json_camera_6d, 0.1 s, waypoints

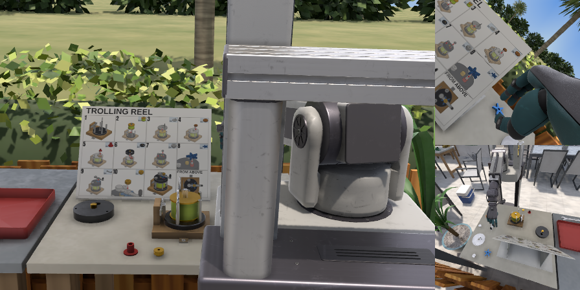R 29 12 1515, -11 81 58, -29 -58 76, 24, tips 16 27 122, 24 66 123, 6 67 123, -9 32 78, -18 32 70. Base. Camera 621, 3 -96 -29
{"arm": {"position": [0.029, 0.012, 1.515], "rotation": [-0.951, 0.083, -0.299, -0.290, -0.583, 0.759], "gripper": 0.024, "thumb": [0.016, 0.027, 0.122], "index": [0.024, 0.066, 0.123], "middle": [0.006, 0.067, 0.123], "ring": [-0.009, 0.032, 0.078], "little": [-0.018, 0.032, 0.070]}, "base": [0.000, 0.000, 0.000]}

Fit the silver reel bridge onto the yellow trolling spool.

{"arm": {"position": [0.059, 0.021, 1.548], "rotation": [-0.784, 0.295, -0.546, -0.616, -0.477, 0.627], "gripper": 0.026, "thumb": [0.015, 0.027, 0.122], "index": [0.024, 0.068, 0.122], "middle": [0.006, 0.068, 0.123], "ring": [-0.009, 0.032, 0.078], "little": [-0.018, 0.033, 0.070]}, "base": [0.000, 0.000, 0.000]}
